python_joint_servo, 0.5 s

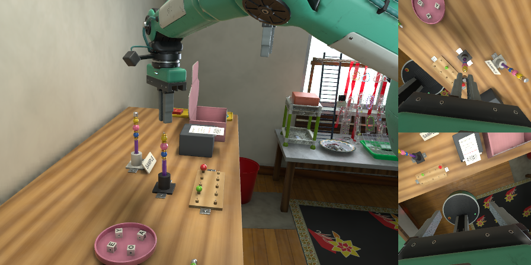R joints 124 39 -93 110 -59 98 -108, 480 -139 352, 0 0 -100, 0 -100 0, 110. L joints 116 18 -119 76 119 -78 99, 683 95 197, -1 -1 -100, 76 -65 0, 11. Torso joints 521. Base. Camera 413 770 414, 25 -91 -33, -96 -28 5
right.servo_j([2.165, 0.688, -1.625, 1.919, -1.035, 1.710, -1.884])
right.gripper.move(0.110)
left.servo_j([2.024, 0.306, -2.075, 1.334, 2.082, -1.354, 1.731])
left.gripper.move(0.011)
torso.move(0.521)
base.move(0.000, 0.000, 0.000)

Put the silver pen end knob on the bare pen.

left.servo_j([2.020, 0.307, -2.076, 1.327, 2.078, -1.355, 1.727])
left.gripper.move(0.000)
